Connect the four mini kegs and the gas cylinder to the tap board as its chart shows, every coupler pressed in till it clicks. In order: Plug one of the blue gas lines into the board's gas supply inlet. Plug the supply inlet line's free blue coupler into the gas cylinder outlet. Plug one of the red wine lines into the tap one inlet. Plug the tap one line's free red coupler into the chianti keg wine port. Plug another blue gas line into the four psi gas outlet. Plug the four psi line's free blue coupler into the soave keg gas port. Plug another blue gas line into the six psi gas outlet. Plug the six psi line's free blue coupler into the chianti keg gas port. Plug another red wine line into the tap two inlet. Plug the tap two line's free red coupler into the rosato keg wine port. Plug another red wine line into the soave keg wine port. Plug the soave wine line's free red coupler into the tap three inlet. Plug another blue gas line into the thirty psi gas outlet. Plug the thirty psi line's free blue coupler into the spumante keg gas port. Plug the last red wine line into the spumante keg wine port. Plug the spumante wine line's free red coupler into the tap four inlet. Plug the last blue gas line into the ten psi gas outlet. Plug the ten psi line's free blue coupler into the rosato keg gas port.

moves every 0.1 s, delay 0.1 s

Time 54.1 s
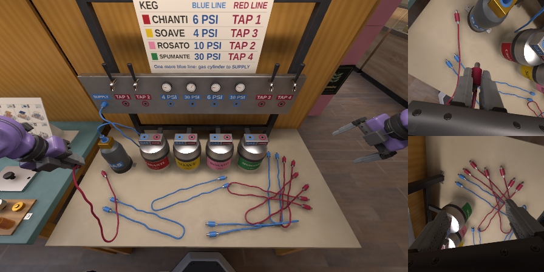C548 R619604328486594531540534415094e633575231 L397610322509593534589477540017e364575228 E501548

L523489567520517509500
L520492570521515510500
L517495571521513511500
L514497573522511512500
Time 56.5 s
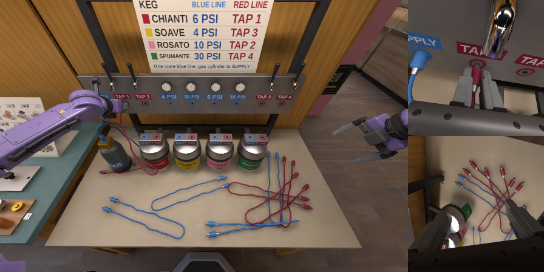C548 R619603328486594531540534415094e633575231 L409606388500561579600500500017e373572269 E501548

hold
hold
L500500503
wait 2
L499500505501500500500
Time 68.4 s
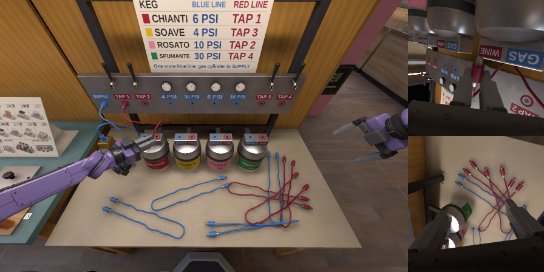C548 R619603328486594531540534415094e633575231 L446623355568521571428497570017e367583249 E501548

L499487525509495489500
L498492522507496490500
L498496515505498494500
hold
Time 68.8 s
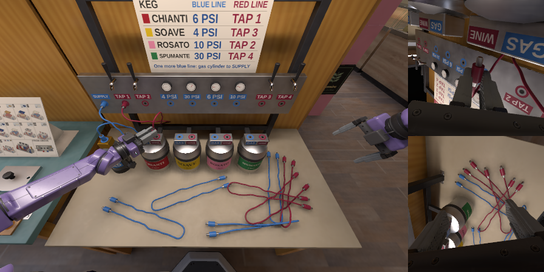C548 R619603328486594531540534415094e633575231 L446618364566503575425500566017e370592254 E501548

hold
hold
hold
L500504500500499499500
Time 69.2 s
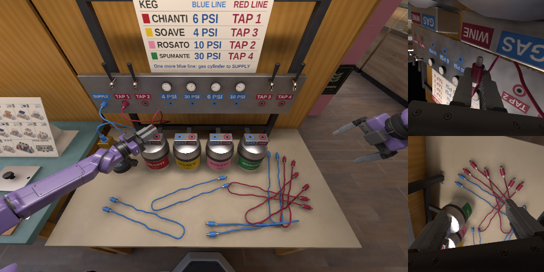C548 R619603328486594531540534415094e633575231 L446618365565501576424500565017e370593254 E501548

L499508500
L499510500
L499509500
L500508500
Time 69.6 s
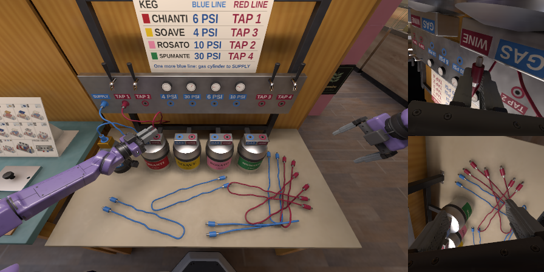C548 R619603328486594531540534415094e633575231 L445621365565500576424500565017e370594254 E501548

L501507500
L501506500
L500505500
L500504499
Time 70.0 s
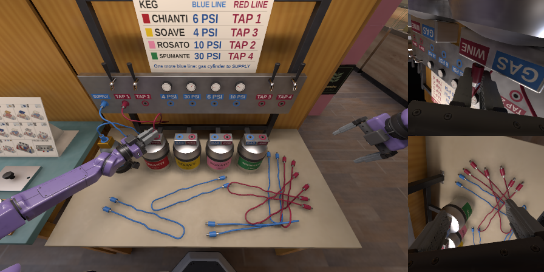C548 R619603328486594531540534415094e633575231 L446623365565500576424500565017e371595255 E501548

hold
hold
hold
L500505499
L500507499498500501500
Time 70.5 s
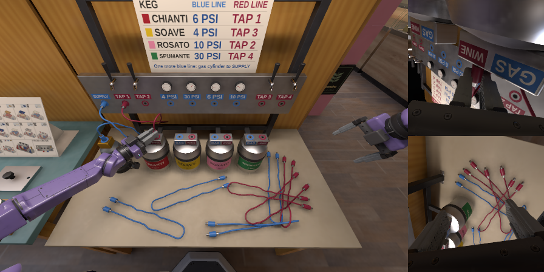C548 R619603328486594531540534415094e633575231 L445623365564499576424500564017e371596255 E501548

L500509500497500501500
L499510499
L499512499497500501500
L499514499496500502500
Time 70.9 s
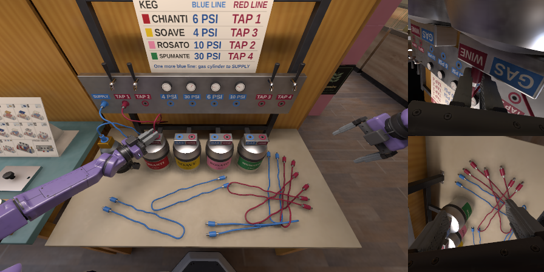C548 R618603328486594531540534415094e633575231 L445625366564500577423500564017e371596255 E501548

L499515499495500502500
L498514499
L498514499
L498513499
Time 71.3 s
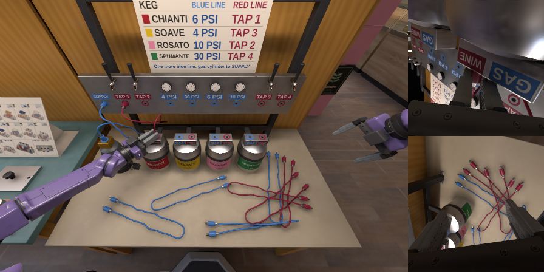C548 R618603329486594531540534415094e632575231 L445626366564501576424500564017e371597256 E501548

L499508499497500501500
L500502499499500500500
L500501499
hold
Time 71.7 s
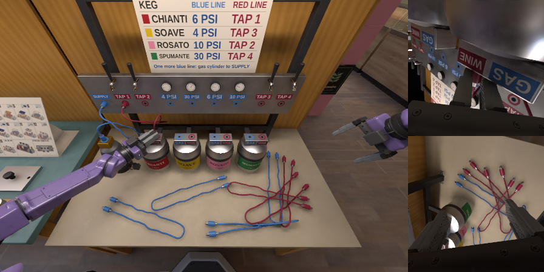C548 R618603328486594531540534415094e633575231 L445626366564500577423500564017e371597255 E501548

hold
hold
L500501499500501501521
hold
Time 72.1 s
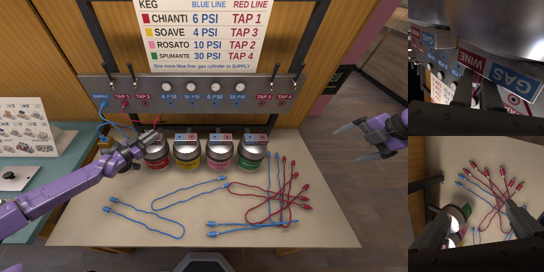C548 R618603328486594531540534415094e633575231 L445626366564500577423500564018e371597255 E501548

L500499500500500500500
L500499500
R497499500 L498499496
R491496500 L495499490
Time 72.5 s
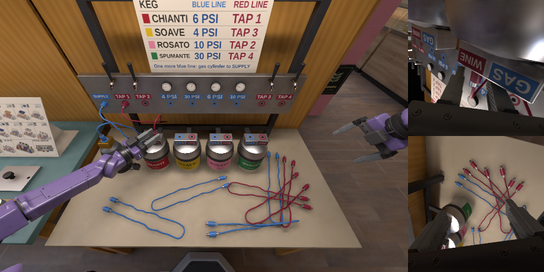C548 R618603328486594531540534415094e633575231 L445626365564500576424500564038e371596255 E501548

R481497500500501497460 L493500482497502500500
R470505500499502492460 L494501474494505500500
R459516501499505487462 L497502467489509499500
R450526502498506483500 L499503463486511498500
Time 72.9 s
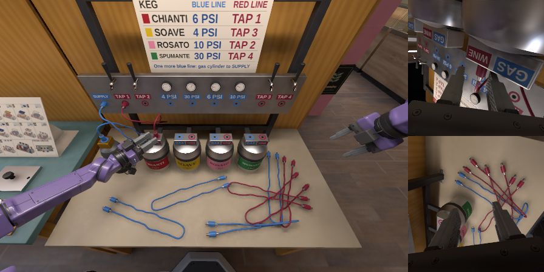C548 R609605329495595530540530413038e633574234 L443626357568505573427505568038e368590250 E501548

R445531502499507481500 L500503463484511498500
R442534501499507482500 L500502464483510499500
R440533501499507483500 L499501466483509499500
R439532501499506485500 L497499467483508499500
